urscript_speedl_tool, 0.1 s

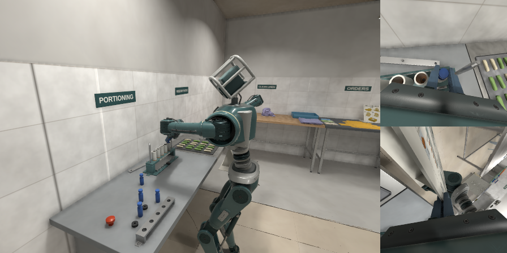R 349 451 1463, 13 68 -72, 80 -50 -33, 2. L -174 468 1375, -50 73 46, 68 1 73, 21. Base. Camera 638, 0 25 97, 100 -1 0

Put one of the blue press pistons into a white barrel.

speedl(in_tool([0.000, 0.000, 0.000, 0.00, 0.00, 0.00]), a=5) # right
rq_move(254) # right
speedl(in_tool([-0.016, 0.000, 0.017, 0.00, 0.00, 0.00]), a=5) # left
rq_move(216) # left
set_base([0.000, 0.000, 0.00])
